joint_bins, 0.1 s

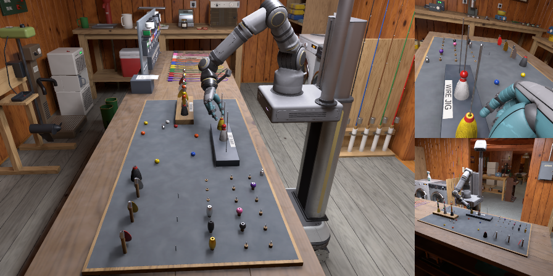R joints -49 38 -38 108 86 67 -82, 404 265 85, -45 33 -83, 58 81 0, 25, tips 13 13 104, 13 66 106, 5 36 62. Torso joints 581. Base. Camera 519 1308 535, -6 -88 -46, -100 7 0

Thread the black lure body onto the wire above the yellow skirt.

126 116 123 135 119 129 131 81 128 128 128 128 128 128 128 128 128 128 128 128 128
